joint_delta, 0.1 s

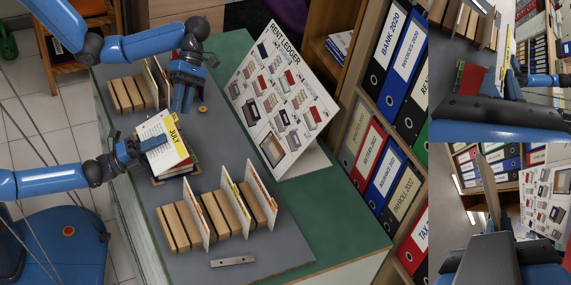R joints -28 -14 85 20 47 71, 487 -63 189, 88 18 44, 42 13 -90, 9. L joints -2 25 89 58 -112 148, 529 22 230, -18 -78 -60, -79 -25 56, 22. Torso joints 803. Base. Camera 552 -1041 1309, 5 66 -75, 100 -2 5

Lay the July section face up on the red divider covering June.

R414485547680427314491 L547449562462502415500 B500500500
